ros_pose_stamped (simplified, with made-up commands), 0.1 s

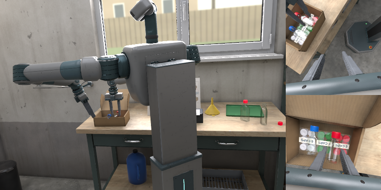R 615 58 72, 0 0 -100, -57 -82 0, 45. L 485 266 161, 1 -34 -94, -100 -3 0, 60. Base. Camera -1075 592 690, 88 -40 -26, -43 -90 -8
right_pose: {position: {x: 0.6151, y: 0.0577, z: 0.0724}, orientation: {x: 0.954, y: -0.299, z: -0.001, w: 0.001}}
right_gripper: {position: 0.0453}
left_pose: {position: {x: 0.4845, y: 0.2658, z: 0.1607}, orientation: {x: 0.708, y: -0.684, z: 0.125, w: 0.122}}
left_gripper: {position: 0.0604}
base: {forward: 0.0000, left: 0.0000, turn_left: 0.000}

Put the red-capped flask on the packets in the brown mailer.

right_pose: {position: {x: 0.6161, y: 0.0574, z: 0.0482}, orientation: {x: 0.954, y: -0.299, z: 0.001, w: -0.001}}
right_gripper: {position: 0.0364}
left_pose: {position: {x: 0.4844, y: 0.2660, z: 0.1607}, orientation: {x: 0.708, y: -0.684, z: 0.125, w: 0.123}}
base: {forward: 0.0000, left: -0.0002, turn_left: 0.000}
